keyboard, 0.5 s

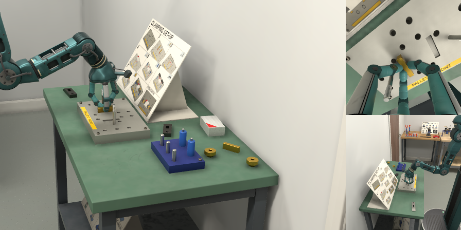R -209 741 1850, 6 100 -6, -69 0 -72, 9, tips 0 -10 148, 16 9 152, -8 5 148. Base. Camera 787, 1 38 92, 100 -3 0

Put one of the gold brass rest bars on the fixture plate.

> f1 x9 thumb 0 -3 1 index 3 1 2 middle -2 1 2
